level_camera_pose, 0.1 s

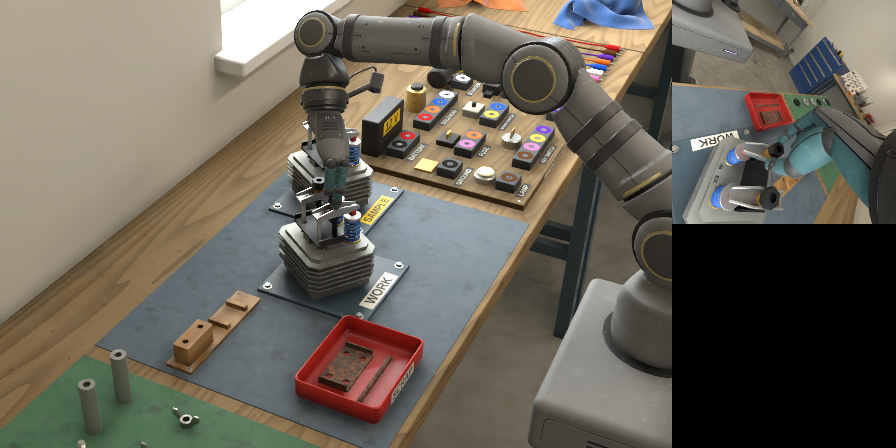R 10 729 1174, -1 100 0, 7 0 -100, 15, tips 13 20 105, 13 59 105, 6 36 62. Base. Camera 887, 1 55 83, 100 -2 0
R503682543499600500507500400015t500500500i500500500m500500500 B500500500

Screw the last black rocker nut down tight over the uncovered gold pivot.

R503682543500600500518500402015i500501500
